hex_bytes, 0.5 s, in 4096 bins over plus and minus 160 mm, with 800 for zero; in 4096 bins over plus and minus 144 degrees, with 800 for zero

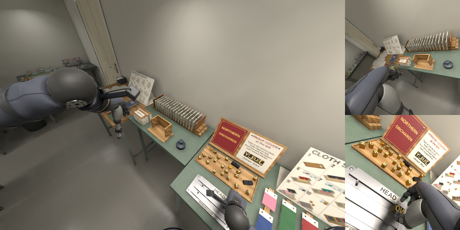R 272 707 158, 0 100 0, 67 0 74, 14, tips 15 26 124, 15 68 125, 7 43 73, -10 40 65, -22 39 60. L -182 297 307, 0 100 0, 10 0 -100, 96, tips 15 12 123, 21 -106 124, 4 -106 125, -13 -107 122, -28 -104 102. Base. Camera 1617, 0 65 76, 100 0 0

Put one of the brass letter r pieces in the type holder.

BB2AE679A7FF8006E4D93800800800800800800800800800800800800800800800800800800800800800000800800800800800800800800800800800800800800800800800800
